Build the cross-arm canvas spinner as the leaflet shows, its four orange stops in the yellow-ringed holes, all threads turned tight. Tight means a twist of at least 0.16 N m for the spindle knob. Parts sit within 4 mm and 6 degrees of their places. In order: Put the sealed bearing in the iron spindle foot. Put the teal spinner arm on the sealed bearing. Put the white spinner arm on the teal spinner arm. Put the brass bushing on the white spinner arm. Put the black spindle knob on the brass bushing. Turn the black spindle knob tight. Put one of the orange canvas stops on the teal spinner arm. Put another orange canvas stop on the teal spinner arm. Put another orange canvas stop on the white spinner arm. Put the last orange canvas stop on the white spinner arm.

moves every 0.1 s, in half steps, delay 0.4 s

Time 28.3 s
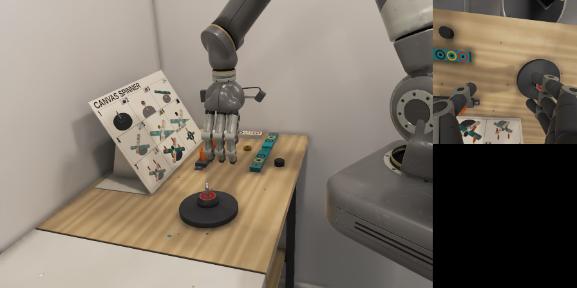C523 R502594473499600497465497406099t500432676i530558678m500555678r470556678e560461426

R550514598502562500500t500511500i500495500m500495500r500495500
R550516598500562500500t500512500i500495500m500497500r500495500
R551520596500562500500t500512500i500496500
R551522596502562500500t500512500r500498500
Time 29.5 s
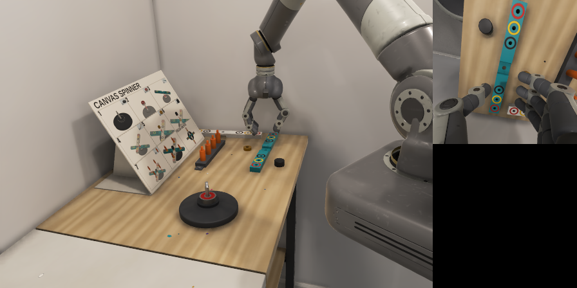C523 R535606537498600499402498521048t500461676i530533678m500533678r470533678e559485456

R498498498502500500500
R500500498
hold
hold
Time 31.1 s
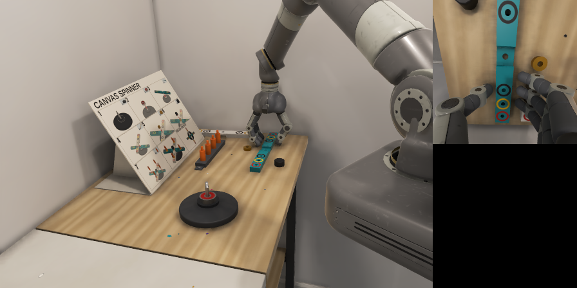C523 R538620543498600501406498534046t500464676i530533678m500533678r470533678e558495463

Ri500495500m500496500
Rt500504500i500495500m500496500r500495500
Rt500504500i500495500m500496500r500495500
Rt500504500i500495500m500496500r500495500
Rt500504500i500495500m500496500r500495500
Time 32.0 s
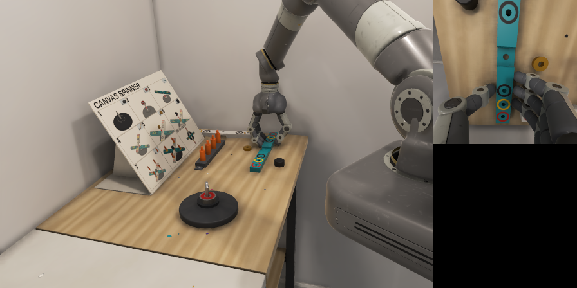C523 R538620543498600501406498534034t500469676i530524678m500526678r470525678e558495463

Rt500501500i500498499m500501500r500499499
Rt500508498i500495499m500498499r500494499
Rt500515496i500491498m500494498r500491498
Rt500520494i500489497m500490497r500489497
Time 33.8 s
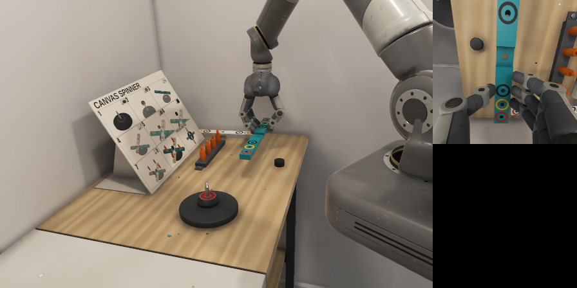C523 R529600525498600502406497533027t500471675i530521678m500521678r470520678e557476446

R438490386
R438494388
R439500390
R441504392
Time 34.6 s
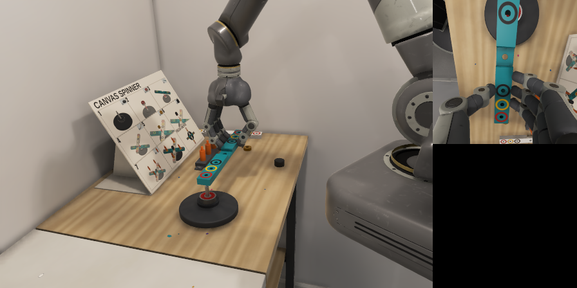C523 R502592476498600502406497534027t500471675i530521678m500521678r470520678e552460417

R494508489i500489496
R498502498
hold
hold
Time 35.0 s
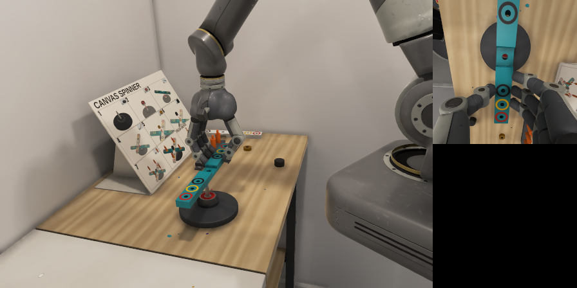C523 R492595459498600502406498534027t500471675i530521678m500521678r470520678e549459411

R500508502498498502500
R497516504496498501500
R497518504
R498516502
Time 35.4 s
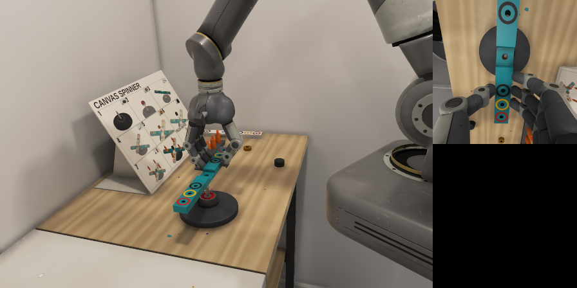C523 R492596458498600501406498534027t500471675i530521678m500521678r470520678e549459411

R500514500
R502514502
R500512500
R498508500
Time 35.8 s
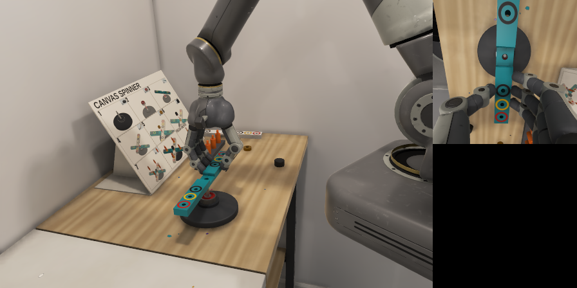C523 R491600458498600499406498533027t500471675i530521678m500521678r470520678e547461413

R498504498
R501504496
R505504497
R504502501
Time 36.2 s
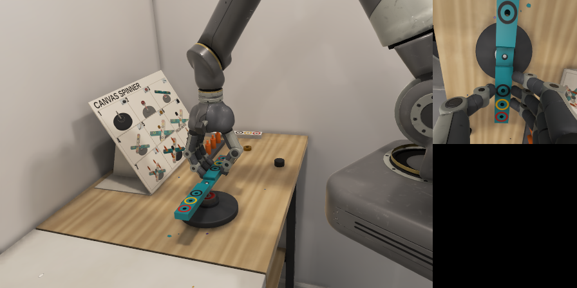C523 R491602458497600499406498533027t500471675i530521678m500521678r470520678e545462415

R502502502
R499502504
R500502502
R500502500
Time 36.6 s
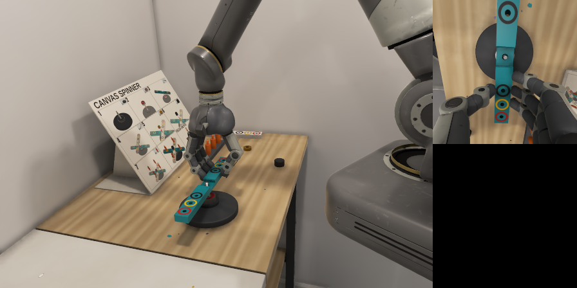C523 R491603458497600499406498533027t500471675i530521678m500521678r470520678e545462415

hold
hold
hold
R500504500
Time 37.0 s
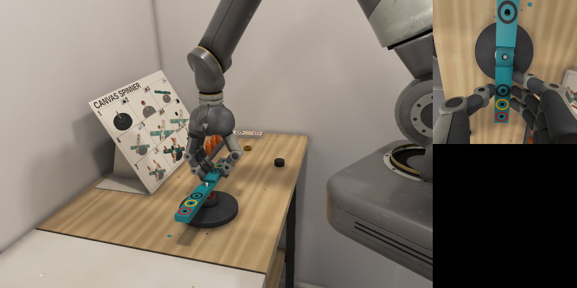C523 R491604458497600499406498533027t500471675i530521678m500521678r470520678e545462415

R500510500
R502516500
R502520500
R500518500
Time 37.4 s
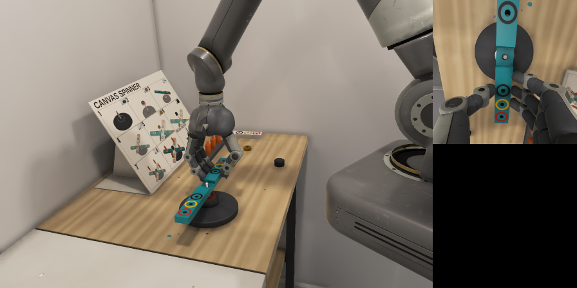C523 R491604458497600499406498533027t500471675i530521678m500521678r470520678e545462416

R500512502t500514496i500491497m500493498r500492497
Rt500505499i500497499m500498499r500497499
Rt500499500i500501500m500501500r500501500
R502500500t500498500i500502500m500502500r500502500
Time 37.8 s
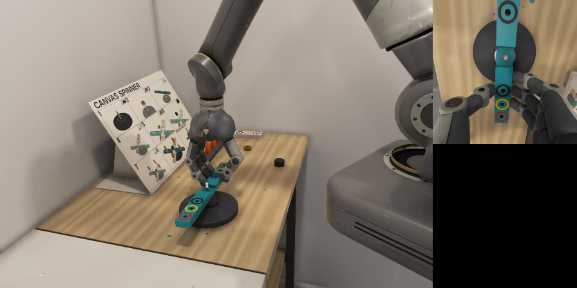C523 R491608458497600499406498533027t500471675i530521678m500521678r470520678e543464417

Rt500497500i500503500m500503500r500503500
Rt500496500i500504500m500504500r500504500
R500500500t500494500i500510500m500509500r500510500
Rt500497500i500508500
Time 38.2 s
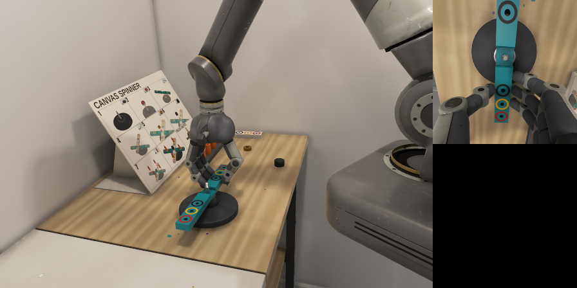C523 R491609458497600499406498533030t500469676i530522678m500522678r470522678e542464418

Rt500500499m500506500
Rt500501500
Rt500501500
hold
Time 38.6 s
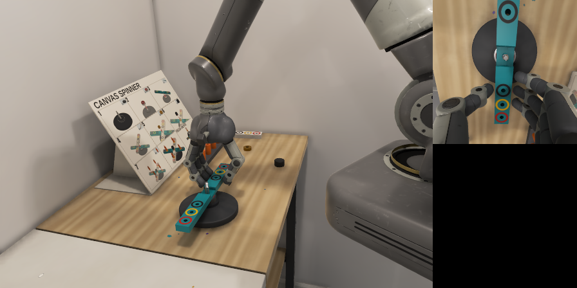C523 R491609458497600499406498533041t500464676i530529678m500528678r470529678e542464418

hold
R500492500t500492500i500509500m500509500r500509500
R500480502t500483500i500517500m500517500r500517500
R503468508500496500500t500476500i500524500m500524500r500524500
R507464519500490500500t500473500i500527500m500526500r500526500
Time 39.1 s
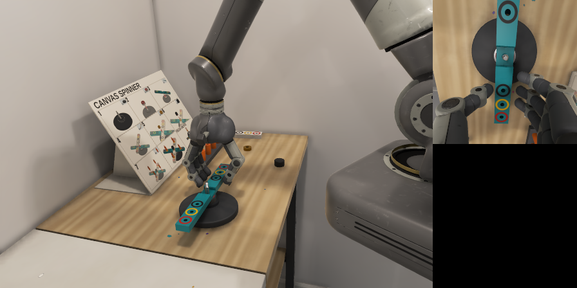C523 R491609458497600499406498533044t500465676i530532678m500532678r470533678e542464418

R514472544500480500500t500471500i500527500m500527500r500527500
R520484570500470502500t500471500i500522500m500525500r500526500
R524494584500464502500t500474500i500521500m500524499r500524499
R525498589502462502500i500514500m500516499r500515499
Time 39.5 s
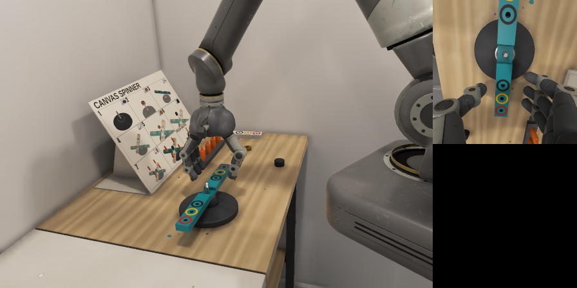C523 R492604459497600499405498531081t500448676i530552679m500552678r470552679e544463416

R525500591502462502500i500511499m500509499r500508499
R527502591502462502500t500495499i500506499m500503500r500503500
R527504591500462502500
R527504589500460502500
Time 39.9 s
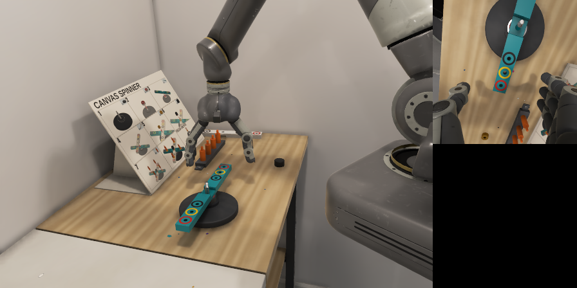C523 R496601475496600499400497508147t500414677i530583679m500585678r470585678e548464423

R525504589502460502500
R525506591502462502500
R525508589500462502500e513540552
R527510589500462502500e513544552
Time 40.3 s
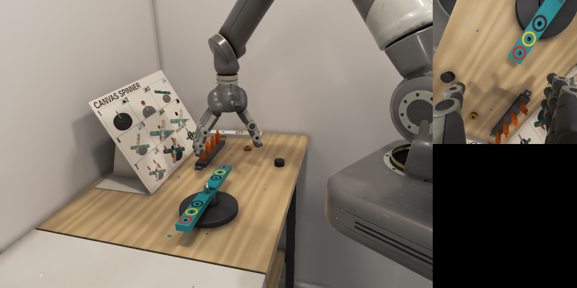C523 R502601495496600497403495478152t500408676i530591678m500591678r470591678e552469435

R525510589500462502500
R525512589499462504500
R526514585501464504500
R525514578502466502500
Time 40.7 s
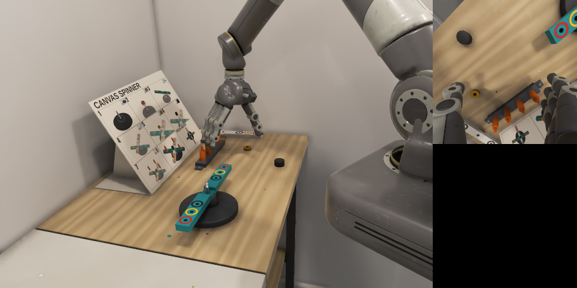C523 R508603514495600496414493450152t500407676i530591678m500590678r470591678e555477447

R519514565500472500500
R513516550500478500500
R509516534502486502500
R505512519502492500500
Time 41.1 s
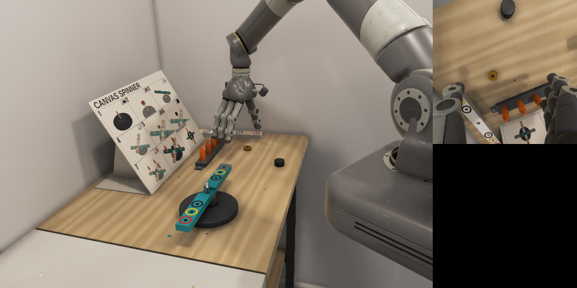C523 R513606533494600493432491427152t500407676i530591678m500590678r470591678e559489460

R501506508
hold
hold
hold
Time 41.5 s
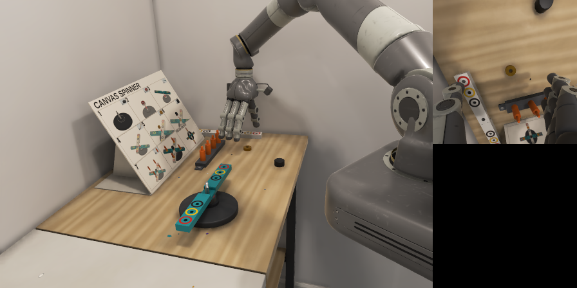C523 R516609543495600492443491418152t500407676i530591678m500590678r470591678e560500467

hold
R500508498
R502516498
R502524500500500502500
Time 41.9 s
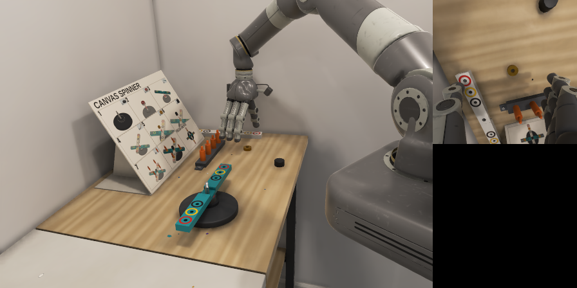C523 R516609544495600492444491418152t500407676i530591678m500590678r470591678e560501468

R502526500
R502522498
R500514498
R499506494
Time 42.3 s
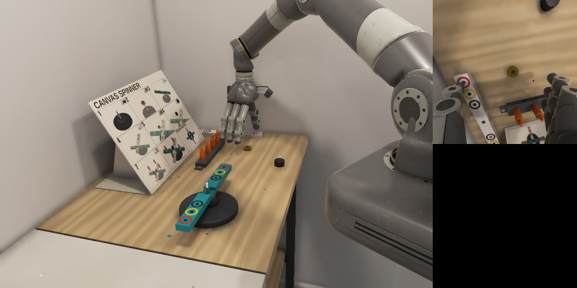C523 R516612544495600493444491418152t500407676i530591678m500590678r470591678e560502468

R498504488
R496502475
R493502465t500502501
R492502458t500503501
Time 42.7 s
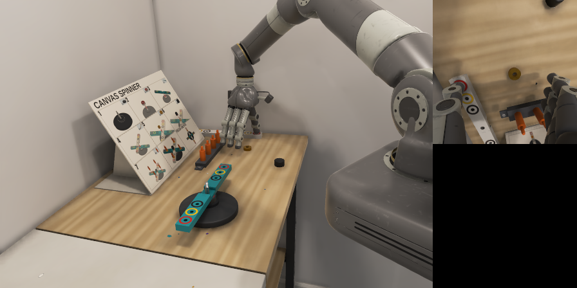C523 R516615544495600493444491418152t500406675i530591678m500590678r470591678e560504469

R494502457
R495502465
R497502477t500503501
hold
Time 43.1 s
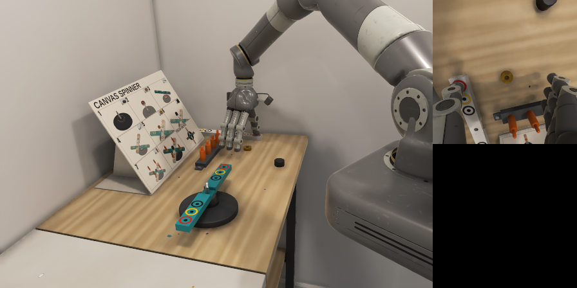C523 R515616538495600493444492417152t500406675i530591678m500590678r470591678e560500467

R500502498t500503502
hold
R500502500
R500500500t500506501i500495500m500495500r500496500
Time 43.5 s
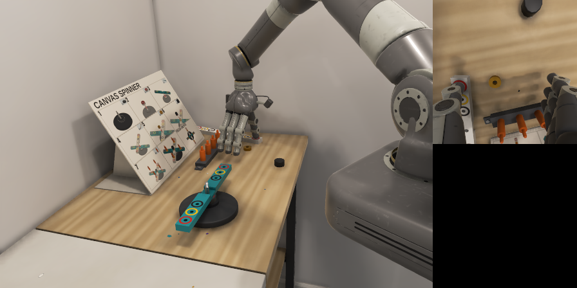C523 R514616532495600493444492418152t500407675i530591678m500590678r470591678e560494464

R500488500t500512500i500487500m500487500r500488500
R500472502498504500500i500488500m500488500r500489500
R501454508500520500500t500509499i500489500m500489500r500489500
R502444512500540500500t500507499i500489500m500489500r500489500
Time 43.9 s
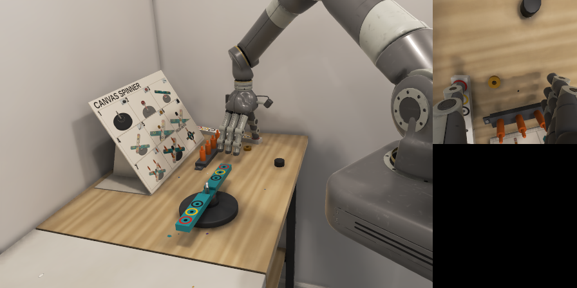C523 R514615531495600493444492418152t500408676i530591678m500590678r470590678e560494464

R504450517500558500500t500506500i500489500m500489500r500489500
R501460520500570500500t500506500i500489500m500489500r500490500
R501472522500576498500t500507500i500489500m500489500r500489500
R503478523500578498500t500508500i500488500m500488500r500489500
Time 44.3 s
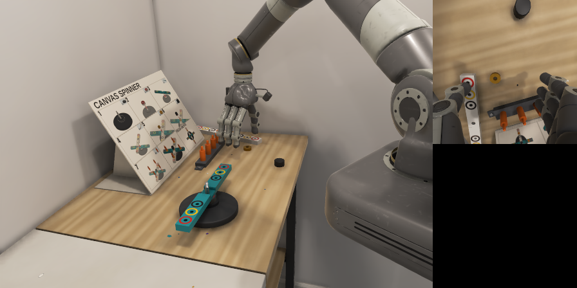C523 R514608532494600494435492424131t500421677i530575678m500575678r470576679e560492462

R503486521500576498500t500509499i500488500m500488500r500489500
R503490521500576498500t500509499i500488500m500488500r500489500
R501494520500576498500t500510500i500488500m500488500r500489500
R501496522500576498500t500510500i500488500m500488500r500488500
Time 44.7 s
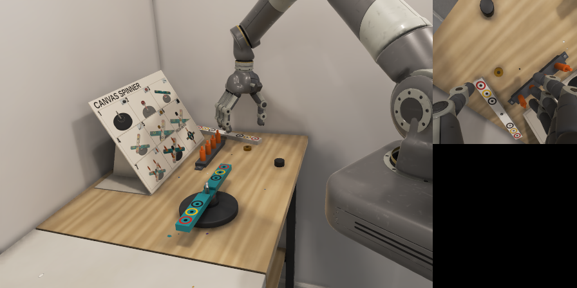C523 R515600537493600498405492469109t500428677i530561678m500560678r470562679e558488459

R501498522500576498500t500511500i500488500m500488500r500488500
R501498522500578498500t500511500i500489500m500489500r500488500
R503502521500578500500t500511500i500495500m500495500r500494500
R501506522500576500500t500511500i500496500m500496500r500494500e467524501
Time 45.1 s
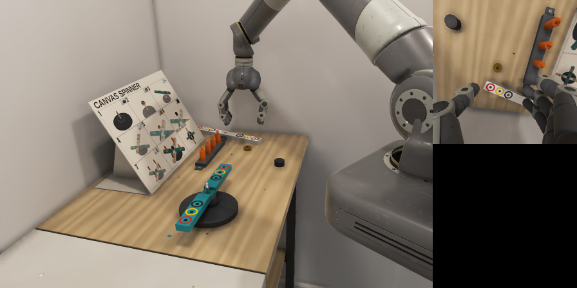C523 R515598542494600501404494527084t500438676i530546678m500546678r470548678e554488457

R501508522498576500500t500512500
R501510522498576498500t500512500
R503512523498576498500t500504499i500497499m500497499r500496499
R501516522500578500500t500503500i500499500m500500499r500500499
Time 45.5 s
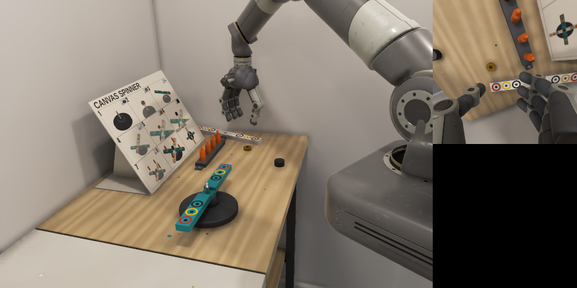C523 R516598547496600504436495576061t500451676i530536678m500535678r470537679e548492457

R503522523500578500500t500505499i500498499m500498499r500498499
R503526523500574500500t500511498i500496499m500496499r500496499
R501532518500566502500t500502499i500499500m500500501r500500501
R500536514500554502500t500499501i500502501m500502501r500502501
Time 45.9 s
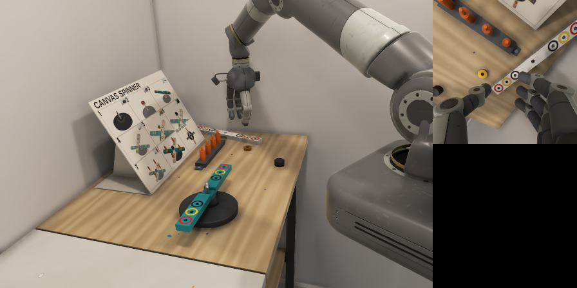C523 R516601552500600503489497599048t500461676i530533678m500532678r470532678e541499459

R501536510500536500500t500497501m500503501
R501530506500518500500
R502518502
R502506500500502500500
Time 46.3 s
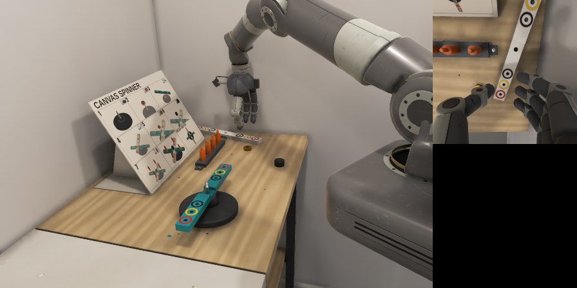C523 R516607556501600502542498591041t500467675i530531677m500531678r470531678e538509462

hold
hold
R500504500502502500500
R500510500502504500500
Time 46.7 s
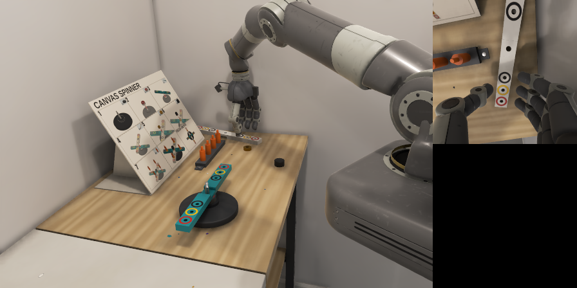C523 R517612557501600502553498585045t500465676i530533678m500533678r470533678e538515464

R500520500500508500500
R500528500500510500500
R500530500
R500524500500502500500
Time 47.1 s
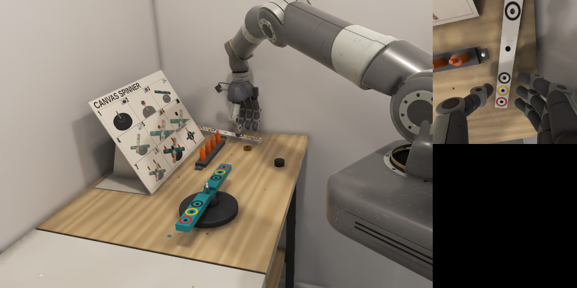C523 R516613557501600502555497584045t500465676i530533678m500533678r470533678e537515464

R500516500
R500510500
hold
Rt500504500i500495500m500496500r500495500
